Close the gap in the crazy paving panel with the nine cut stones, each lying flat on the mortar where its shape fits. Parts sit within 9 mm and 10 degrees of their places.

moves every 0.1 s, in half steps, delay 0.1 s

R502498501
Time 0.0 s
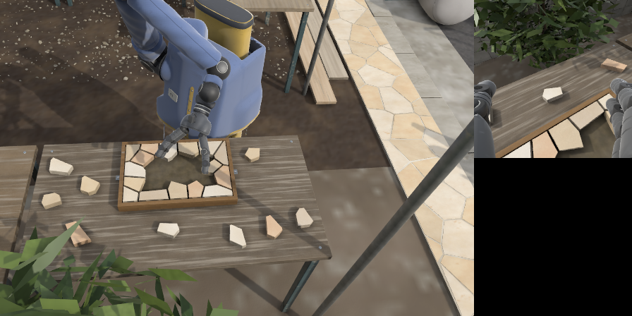C552 R469776462469553421409508541152t500408677i515590678m485590678e414671567

B497502503
B491507512
B482514523
B472521535
B463527545
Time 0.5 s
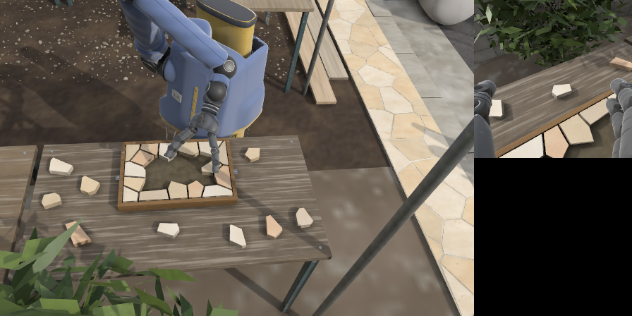C552 R481776464473553420407509537152t500408677i515590678m485590678e420671566

B455532554
B451535560
B446538566
B444539567
B444539567
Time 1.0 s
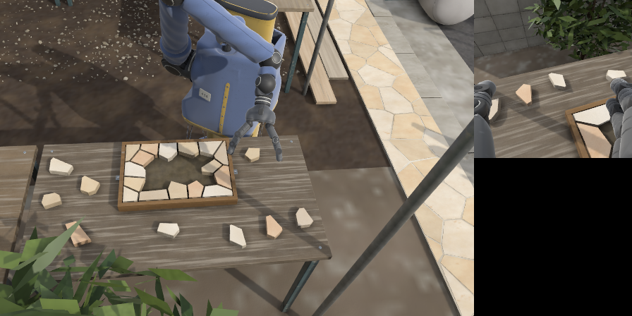C552 R541776478490553416402508516152t500408677i515590678m485590678e456671565

B447538565
B449536562
B456532554
B463527545
B471522536
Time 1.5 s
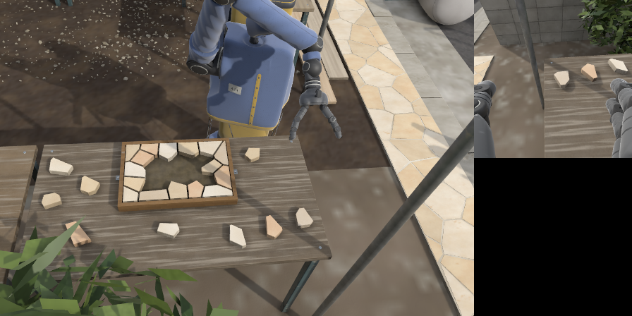C552 R598776505509553416400508495152t500408677i515590678m485590678e498671573

B480515524
B490508513
hold
hold
hold
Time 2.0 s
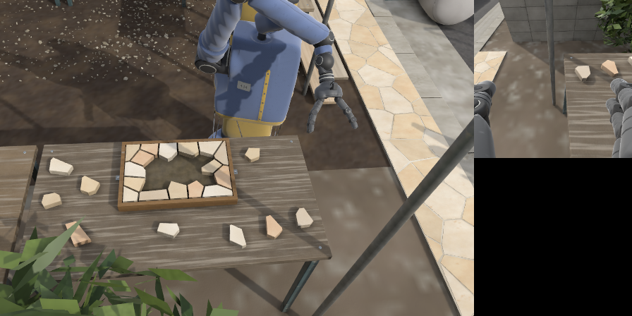C552 R612776515514553416401508489152t500408677i515590678m485590678e512671577

hold
hold
hold
hold
hold
R501494503
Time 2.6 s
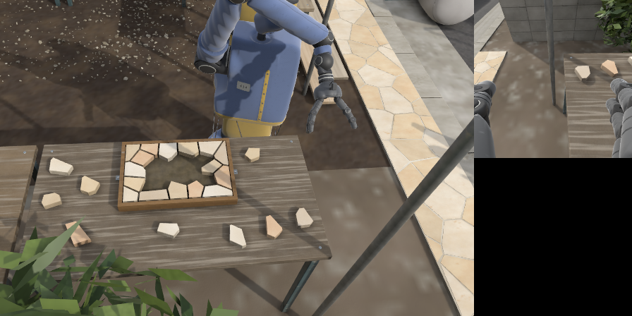C552 R612776515514553416401508489152t500408677i515590678m485590678e511671577

R501486503e499490497
R501480503e501480498
R501474503e502474496
R501470503e502470496
R502462501e499464497
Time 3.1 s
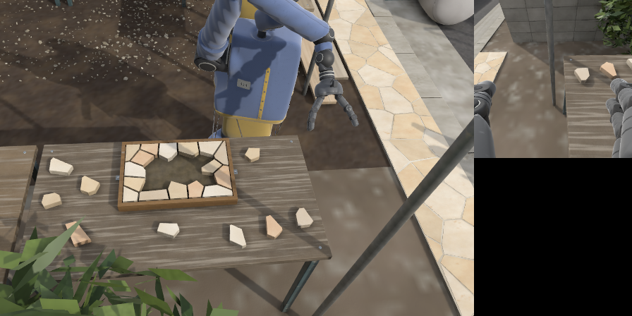C552 R612771515514553416401508489152t500408677i515590678m485590678e511668577

R502454501e498460499
R501448503e496458500
R501446503e494458499
R501450503e496458498
R501454503e499458497
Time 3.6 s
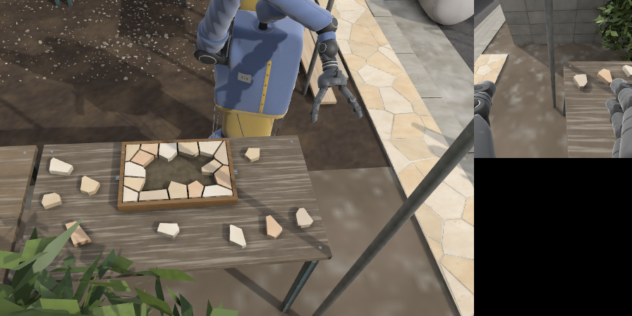C552 R612759515514553416401508489152t500408677i515590678m485590678e510657578

R501456503e499458497
R502458501e499458497
R502456501e499458497
R501458503e501458498
R501458503e499458497
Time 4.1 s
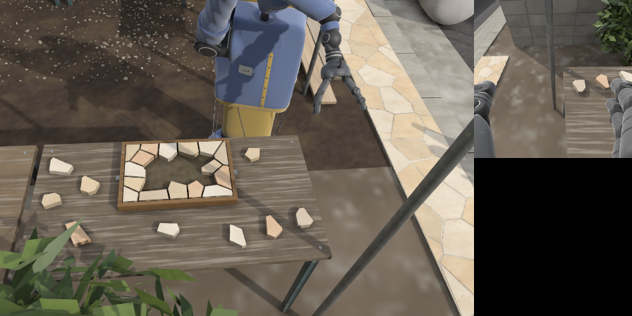C552 R612748515514553416401508489152t500408677i515590678m485590678e510646578

R501454503e499458497
R501454503e499458497
R501458503e499458497
R502456501e499460497
R502456501e499460497
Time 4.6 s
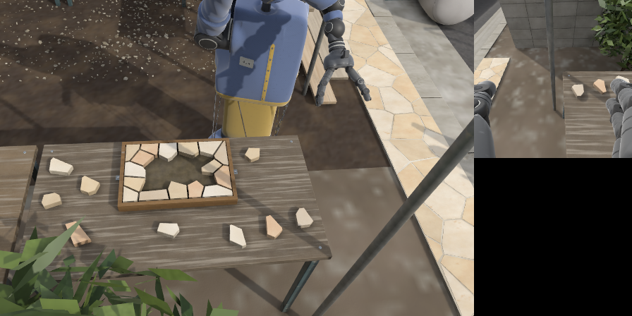C552 R612737515514553416401508489152t500408677i515590678m485590678e510635578

R501456503e499458497
R501458503e501458498
R501458503e499458497
R501458503e500460496
R501458503e500460496
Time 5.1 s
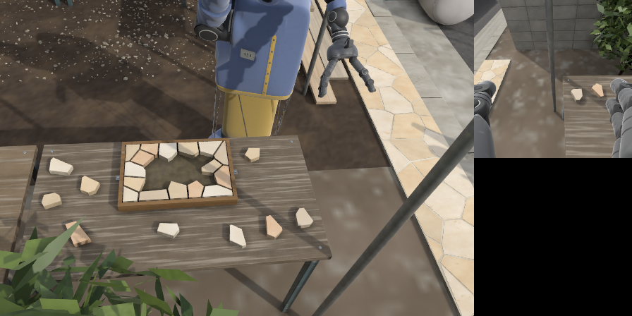C552 R612726515514553416401508489152t500408677i515590678m485590678e510624578

R501454503e498458499
R501452503e498458499
R501454503e499458497
R501458503e502458496
R502456501e501458498
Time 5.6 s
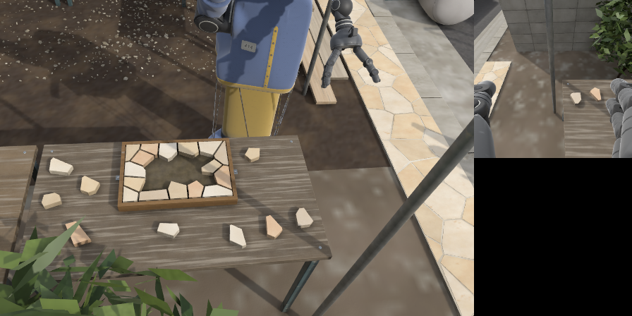C552 R612714515514553416401508489152t500408677i515590678m485590678e510613578

R501456503e499458497
R501454503e499458497
R501454503e499458497
R501456503e499458497
R501458503e502460496
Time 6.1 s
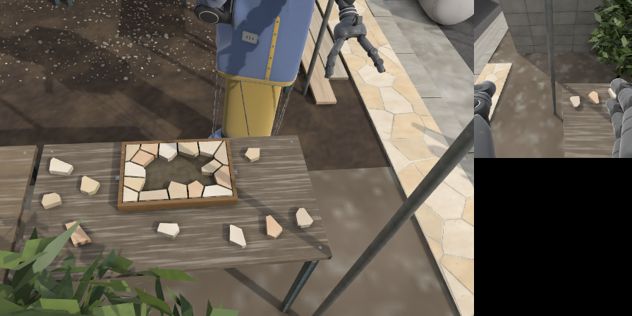C552 R612704515514553416401508489152t500408677i515590678m485590678e510601578

R501456503e499458497
R503454503e499458497
R501454503e499458497
R501456503e499458497
R502454501e499458497
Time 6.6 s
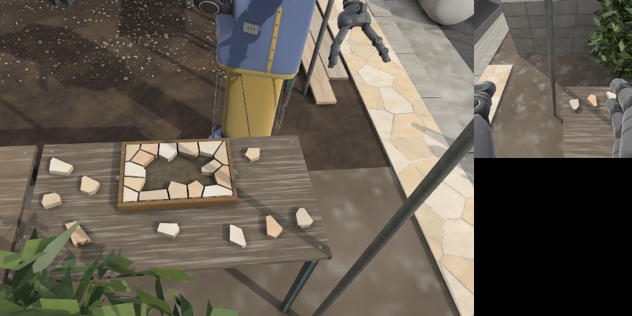C552 R612692515514553416401508489152t500408677i515590678m485590678e510590578

R503456503e499458497
R501458503e502460496
R501460503e502460496
R501460503e502458496
R501464503e504460495
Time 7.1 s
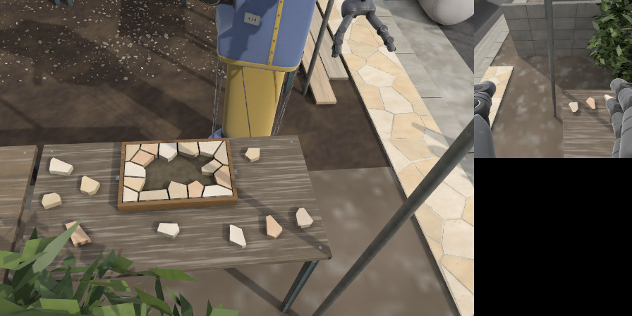C552 R612681515514553416401508489152t500408677i515590678m485590678e510579578

R501470503e504466495
R503480503e502478496
R503486503e499490497
Re499496497
hold
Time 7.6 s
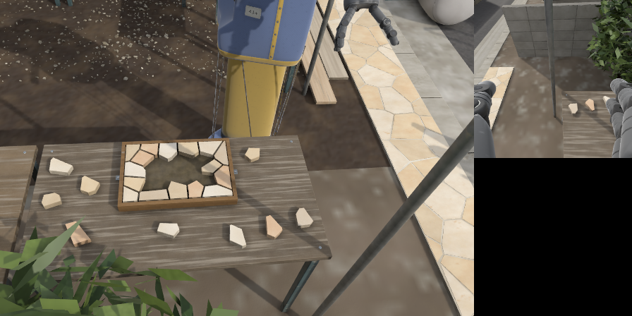C552 R612676515514553416401508489152t500408677i515590678m485590678e511572577

hold
hold
R487492490
R468488478502500501500
R447486462506500502500
R433486453506500502500
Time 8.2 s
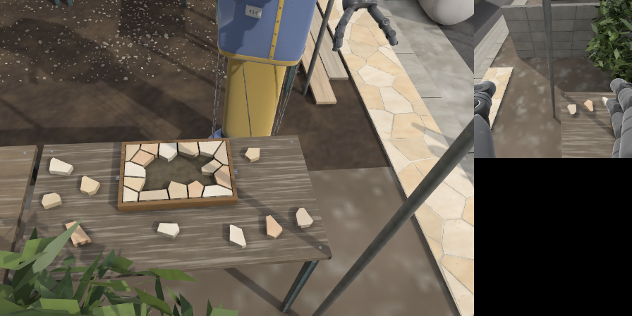C552 R609675513514553417401508489152t500408677i515590678m485590678e508571576

R421490446508500501500
R415494446508500501500e392514466
R408500445507500503500e391518470
R409506448507500503500e394524469
R409514448509500504500e395530465
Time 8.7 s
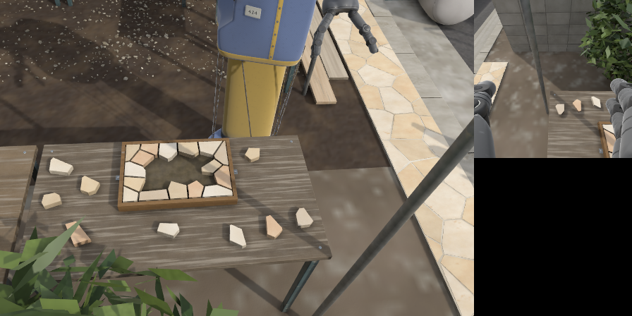C552 R588674498513559421401507489152t500408677i515590678m485590678e482574567

R409520449509500504500e398532469
R409526454509502504500
R409530458509502504500
R409534463509500504500
R410540467509500504500e407544484
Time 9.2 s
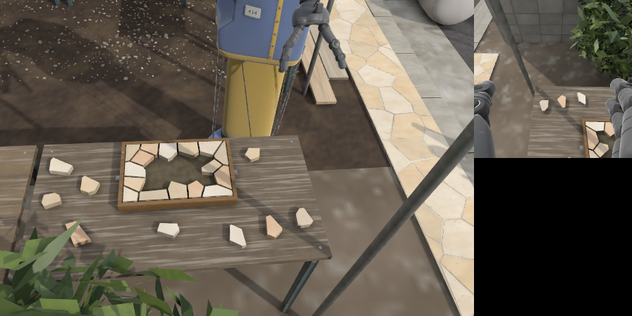C552 R564680485511566426401505490152t500408677i515590678m485590678e456583559

R412544471509502504500e413542489
R411548474509502504500e413546489
R414550478509500504500e413548489
R412554481512500503500e414552491
R413558484512500503500e417554495
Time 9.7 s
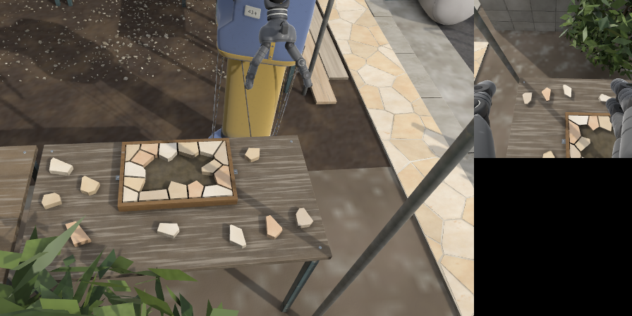C552 R539693477509573432401503490152t500408677i515590678m485590678e433594556

R415560489509500504500e420554498
R417562495509500504500e423556501
R418564499512500503500e422558503
R420564503512500503500e425556507
R421566505512500503500e429558508
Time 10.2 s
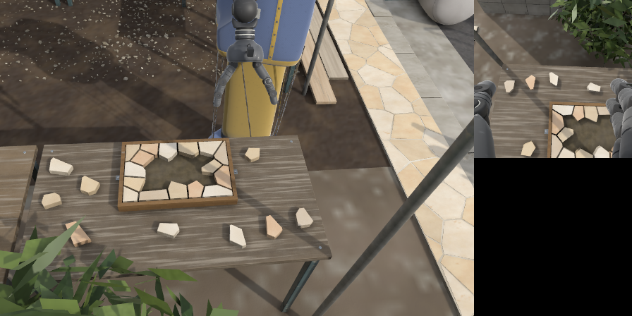C552 R518708474508578438401502489152t500408677i515590678m485590678e413607556

R424570510511500505500e430558511
R422572514511500505500e431560514
R424570519510500502500e433558519
R427572523512500503500
R429572528512498503500
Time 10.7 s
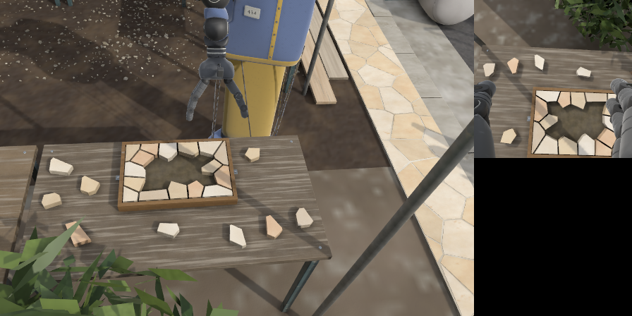C552 R495729476506585448401500489152t500408677i515590678m485590678e396622559

R432574531512498503500
R433574534512498503500e442558529
R436572538512498503500e447554532
R436572542512498503500e445556535
R441570546513500501500e445562535
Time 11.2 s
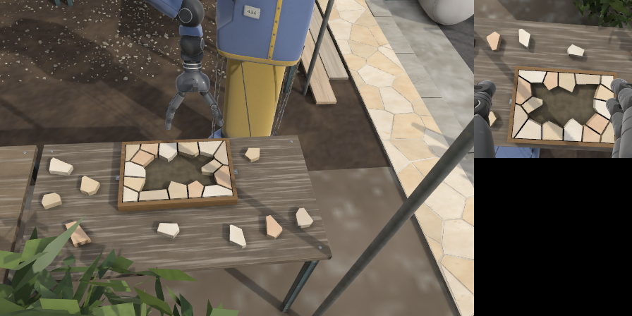C552 R478748483505590456401500487152t500408677i515590678m485590678e381636566

R451560542511500500500e445578531
R460550537508498501500e450576529
R470536528506498502500e466552522
R480524520504500502500
R493510510
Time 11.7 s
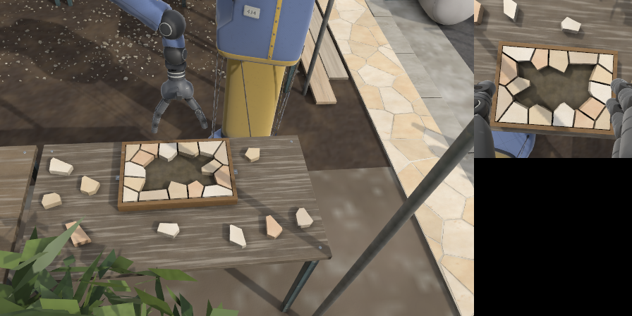C552 R463765494505593465401500485152t500408677i515590678m485590678e369651573

R500500504502500501500
hold
hold
hold
hold
R505496504
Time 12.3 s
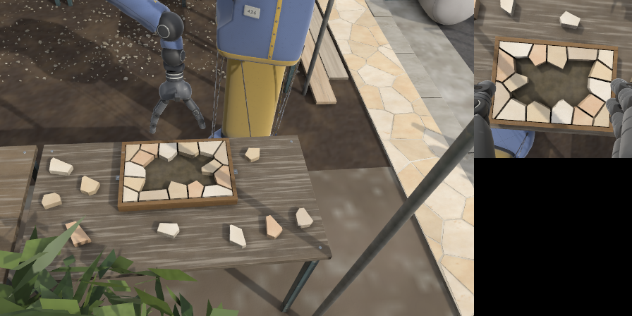C552 R462767495505594466401500485152t500408677i515590678m485590678e368653574

R507494505
R506494502
hold
hold
R513506490t500502500i500498500m500498500
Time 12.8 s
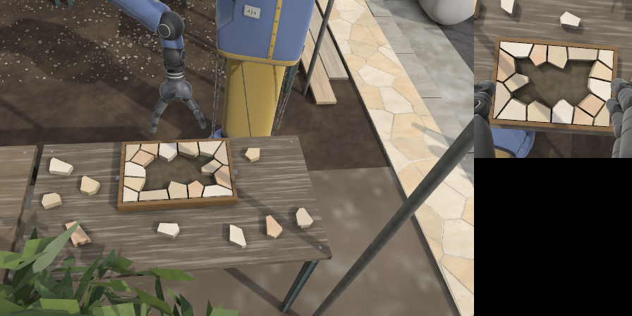C552 R462766496505594466401500486152t500408677i515590678m485590678e369652573

R526514476t500511500i500489500m500489500
R541516457499502502500t500512500i500488500m500488500
R553516442497504503500t500510499i500490499m500490499
R563516429494504504500t500508499i500490499m500490499e561492415
R570516424490504502500t500506500i500489500m500489500e571494413
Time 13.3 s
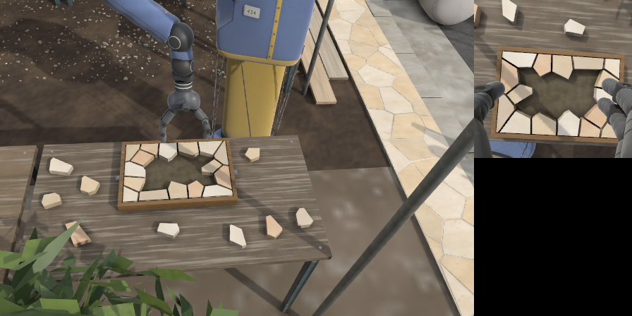C552 R469770487504594465401499487134t500421677i515577678m485577678e376651561

R574516421488504502500t500506500i500488500m500488500
R574520419488504502500t500507500i500488500m500488500
R573522418490502498500t500507500i500488500m500488500
R573524416491502496500t500508500i500488500m500488500
R568528418493502495500t500508500i500490500m500490500e558532438
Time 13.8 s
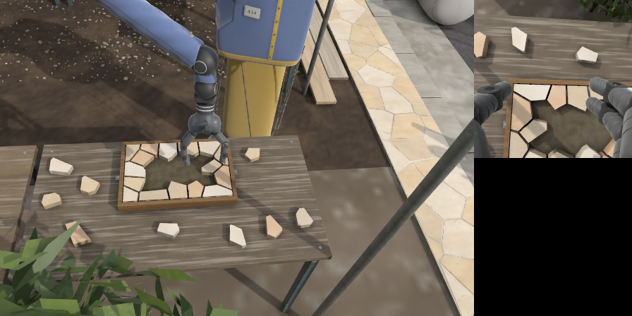C552 R489776463501591458400497491102t500432677i515558678m485558678e396652538

R571532417499502493500t500509500i500495500m500495500e561530439
R570536419503500493500t500509500i500496500m500496500
R568540423507500494500t500510500i500498500m500498500
R563546425509502495500t500499500i500497500m500497500
R563554425510502498500t500507500i500492500m500492500
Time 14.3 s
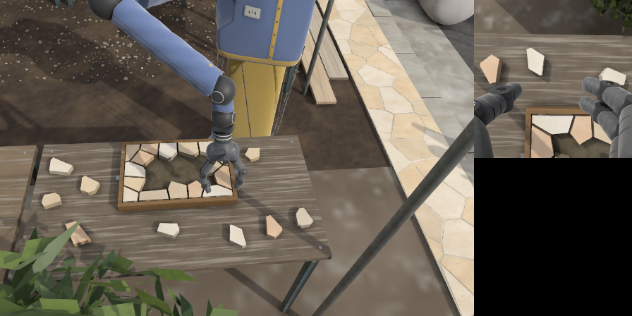C552 R507786442505592461400502492080t500446677i515549678m485549678e414659521

R558566431507502499500t500501500i500499500m500499500
R555574439507502499500t500509500i500496500m500496500
R544586449t500501500i500504500m500504500
R535592459501502498500e555572465
R522586475
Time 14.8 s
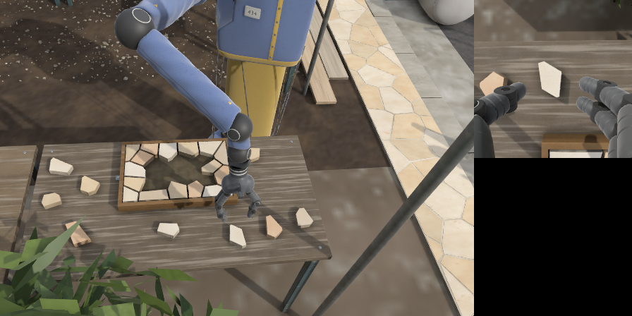C552 R520806426505595468400503494073t500451677i515547678m485547678e434674508

R512572488
R505556498
R502538501
R499518502
R501504503500500500500
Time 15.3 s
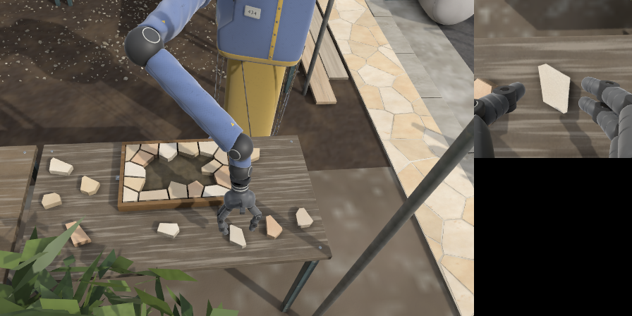C552 R523822423506594467400504495076t500450677i515549678m485549678e440686504

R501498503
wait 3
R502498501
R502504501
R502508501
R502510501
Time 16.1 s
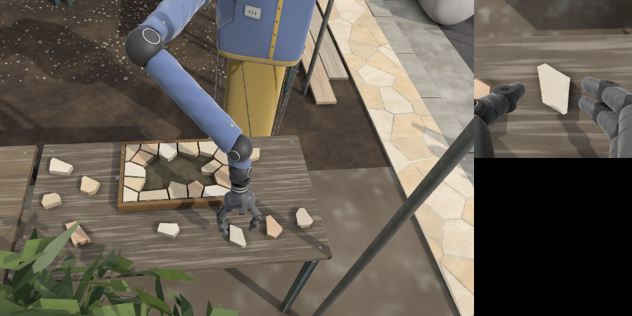C552 R523823422506594468400504494076t500450677i515549678m485549678e440687504

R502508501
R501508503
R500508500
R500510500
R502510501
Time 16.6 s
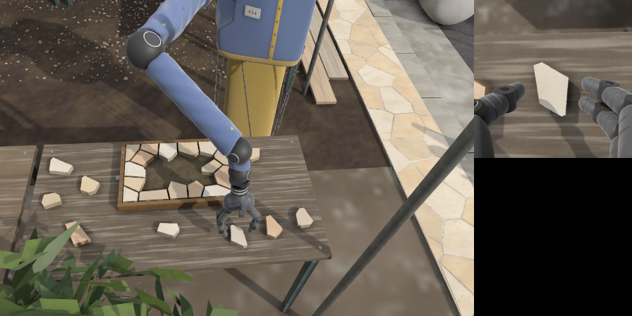C552 R522826422506594468400504494076t500450677i515549678m485549678e441689503

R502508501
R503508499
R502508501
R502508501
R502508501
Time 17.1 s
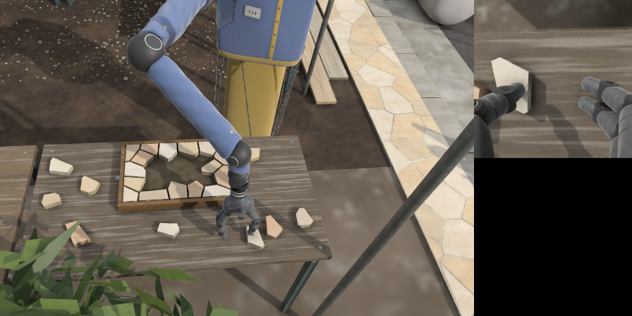C552 R522829422506594468400504494076t500450677i515549678m485549678e441691503

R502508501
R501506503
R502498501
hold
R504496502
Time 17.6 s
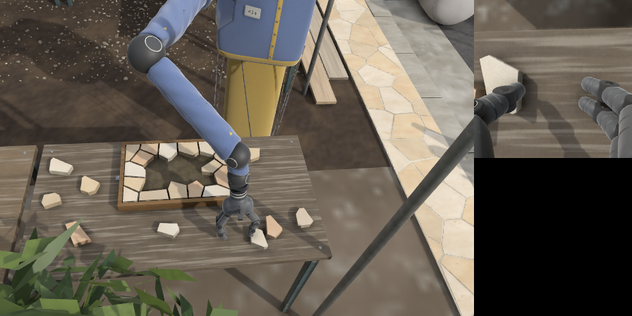C552 R522831422506594468400504494077t500449677i515549678m485549678e441693503

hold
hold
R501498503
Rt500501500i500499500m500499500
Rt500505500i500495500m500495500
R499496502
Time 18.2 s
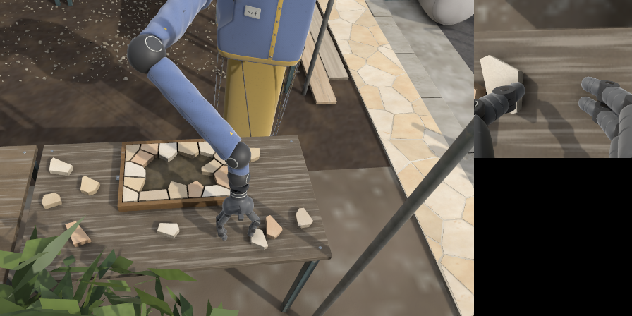C552 R522831422506594468400504494077t500449677i515549678m485549678e442693503

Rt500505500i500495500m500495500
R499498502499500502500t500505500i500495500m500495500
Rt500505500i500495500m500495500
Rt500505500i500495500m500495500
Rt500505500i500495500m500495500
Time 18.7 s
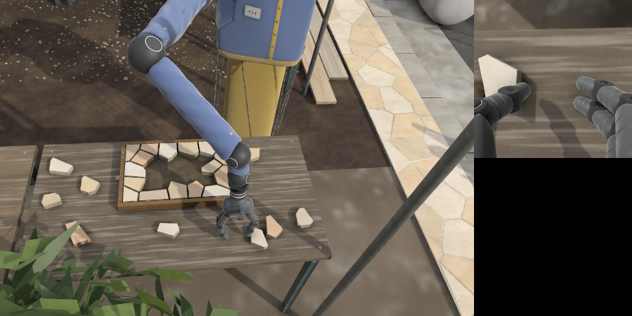C552 R522831422505594467400504494062t500457677i515541678m485541678e442692503

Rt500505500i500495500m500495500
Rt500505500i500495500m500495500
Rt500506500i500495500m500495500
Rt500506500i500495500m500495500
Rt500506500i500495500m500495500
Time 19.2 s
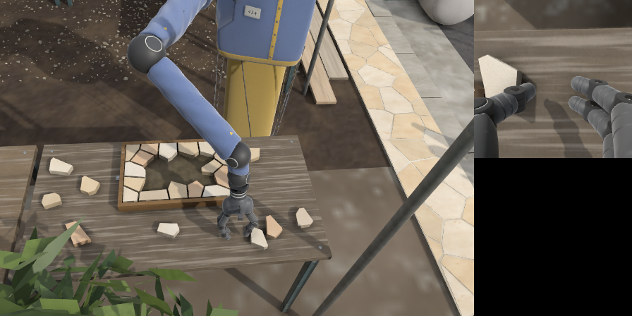C552 R522831422505594467400504494045t500465677i515533678m485533678e442692503

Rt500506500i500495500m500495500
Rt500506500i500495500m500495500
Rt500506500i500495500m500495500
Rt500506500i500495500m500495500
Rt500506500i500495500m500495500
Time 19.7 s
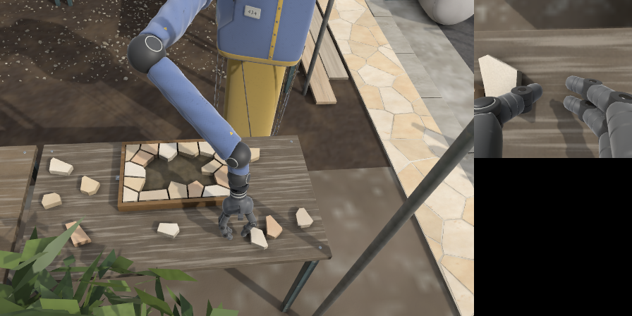C552 R522831422505594467400504494028t500475677i515526678m485526678e442692503

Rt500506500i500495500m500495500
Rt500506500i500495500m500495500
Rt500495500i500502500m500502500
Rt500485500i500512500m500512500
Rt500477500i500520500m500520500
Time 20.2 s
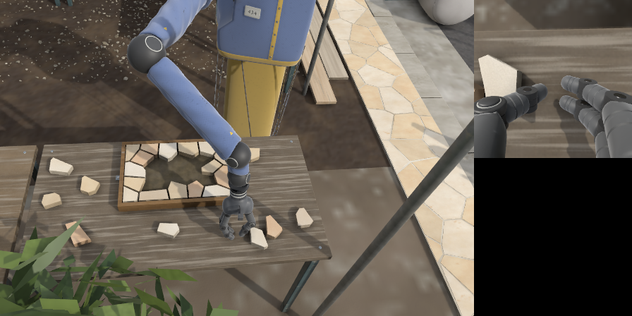C552 R522831422505594467400504494021t500478677i515522678m485522678e442692503

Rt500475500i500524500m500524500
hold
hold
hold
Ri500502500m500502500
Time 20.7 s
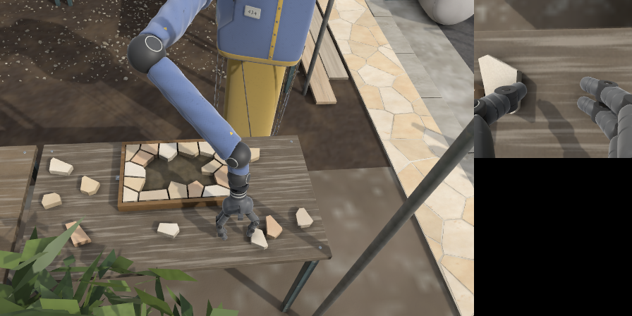C552 R522831422505594467400503494073t500451677i515547678m485547678e442692503

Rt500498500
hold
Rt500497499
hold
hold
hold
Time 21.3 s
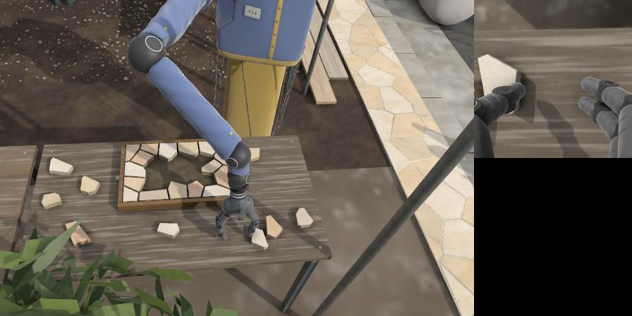C552 R522831422505594467400503494076t500450676i515549678m485549678e442692503

R501480503t500501501
R501464503
R502452501
R502454501
hold
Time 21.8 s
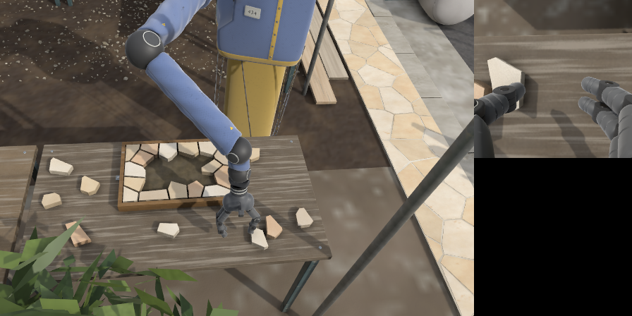C552 R522824422505594467400504495076t500450677i515549678m485549678e440689504

R503496503
hold
hold
hold
hold
R514488502
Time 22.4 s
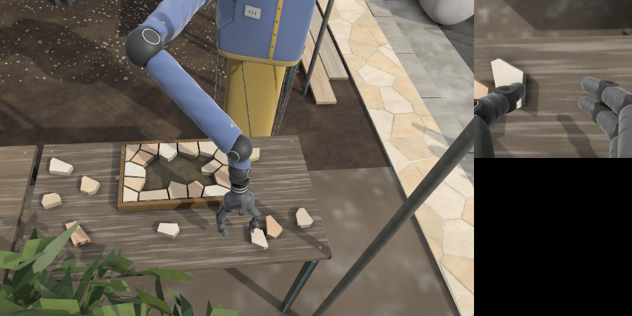C552 R522823422505594467400504494076t500450677i515549678m485549678e440687504

R530482500498498499500
R553480499496498498500
R567488501496500498500
R574494500500500500500
R566502498504498502500
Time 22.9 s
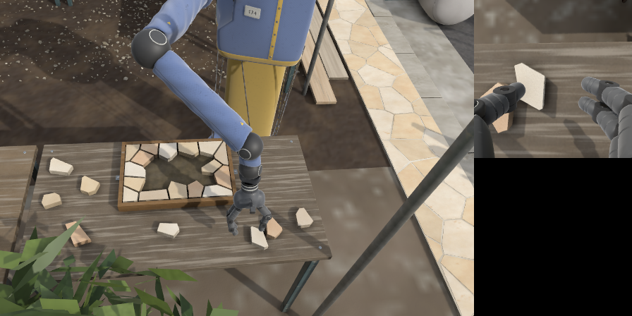C552 R533820422506594466400505494076t500450677i515549678m485549678e446687502

R546510498
R523516501
R508510501
hold
hold
